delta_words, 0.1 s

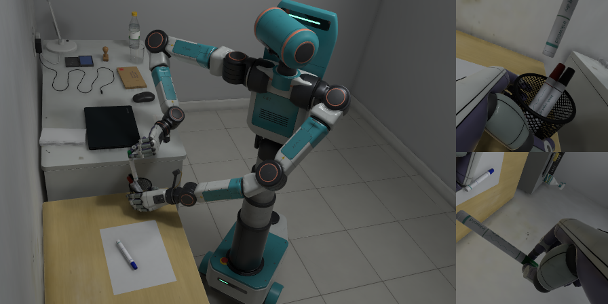R -216 999 1305, -90 24 -36, 38 1 -93, 0, tips 16 43 120, 15 67 122, 7 33 71, -8 29 64, -17 31 57. L -183 1210 1328, -54 50 68, 78 0 63, 78, tips 16 -4 122, 21 -100 120, 4 -93 123, -12 -92 120, -28 -92 103. Camera 1267, 8 59 81, 99 -13 0

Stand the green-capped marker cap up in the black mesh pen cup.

R right 18 up 3 away 5 ccw 5 tipleft 1 open 1t502514493i502487497m500500500r500499500l500500500 L down 1 tipaway 0 close 15t501482499i500504501m500511500r500500500
